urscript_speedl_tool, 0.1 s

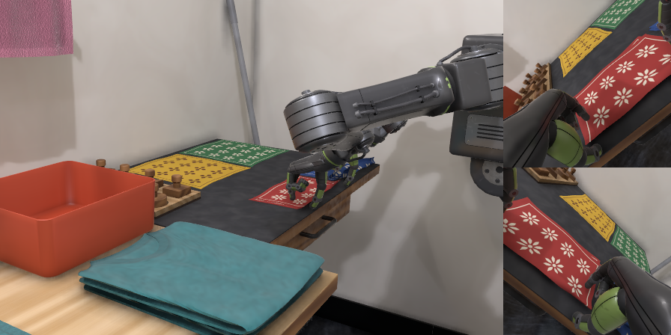R 241 422 1402, -12 99 6, -91 -14 40, 26, tips 15 18 124, 15 75 125, 6 43 74, -10 40 66, -21 39 59. L 134 421 1222, -12 99 8, 78 14 -60, 26, tips 15 -18 124, 16 -76 126, 6 -43 74, -10 -41 66, -22 -40 59. Base. Camera 1201, 1 27 96, 100 -2 0

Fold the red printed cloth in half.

speedl(in_tool([0.007, -0.012, -0.018, 0.00, 0.00, 0.00]), a=5) # right
rq_move(180) # right
set_thumb([0.006, -0.010, -0.002]) # right
set_index([0.000, 0.000, 0.000]) # right
set_middle([0.000, 0.000, 0.000]) # right
set_ring([0.000, 0.000, 0.000]) # right
set_little([0.000, 0.000, 0.000]) # right
speedl(in_tool([0.001, 0.010, -0.016, 0.00, 0.00, 0.00]), a=5) # left
rq_move(185) # left
set_thumb([0.000, 0.000, 0.000]) # left
set_index([0.000, 0.000, 0.000]) # left
set_middle([0.000, 0.000, 0.000]) # left
set_ring([0.000, 0.000, 0.000]) # left
set_little([0.000, 0.000, 0.000]) # left
set_base([0.000, 0.000, 0.00])
